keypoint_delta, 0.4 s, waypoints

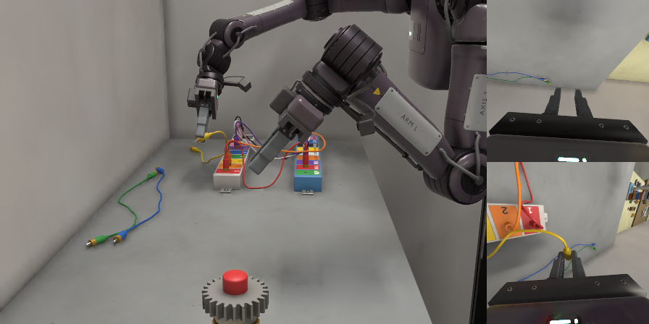R -103 305 1277, -14 76 -64, 2 -64 -76, 13. L 21 239 823, -64 77 6, -9 0 -100, 27. Base. Camera 437, 0 28 96, 100 1 0

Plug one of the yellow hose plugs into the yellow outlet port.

R511494552541475466516494494 L500500500500500500500500500 B500500500
